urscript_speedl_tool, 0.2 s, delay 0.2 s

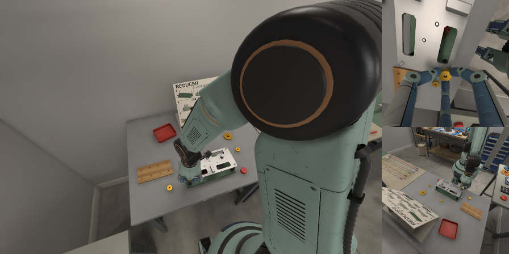R -4 626 251, 0 100 -1, 5 -1 -100, 19, tips 0 -17 147, 15 9 146, -15 9 146. Base. Camera 715, 0 76 65, 100 0 0

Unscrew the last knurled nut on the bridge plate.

speedl(in_tool([-0.003, -0.001, 0.003, 0.00, -0.01, 1.86]), a=5)
rq_move(203)
set_thumb([0.000, -0.018, 0.001])
set_index([0.017, 0.011, 0.001])
set_middle([-0.008, 0.006, 0.001])
set_base([0.000, 0.000, 0.00])
